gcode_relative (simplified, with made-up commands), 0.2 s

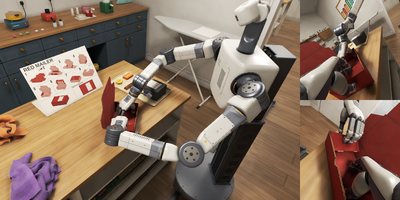R 593 -14 837, 1 1 -100, 75 67 1, 59, tips 15 6 125, 21 79 126, 4 79 125, -12 80 122, -28 82 110. L 599 128 882, -2 -36 -93, 6 93 -36, 35, tips 15 -22 124, 21 -72 125, 4 -72 125, -12 -73 122, -28 -75 109. Base. Camera 512 856 1683, -4 -77 -63, -100 1 5

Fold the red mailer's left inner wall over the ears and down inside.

T1 G91 G1 X0.0 Y0.0 Z0.0 A0.0 B0.0 C0.0 S55.5
T1 M100 (thumb) 0.1 3.9 -0.5
T2 G91 G1 X0.1 Y-1.4 Z-7.3 A7.9 B-0.4 C0.0 S35.8
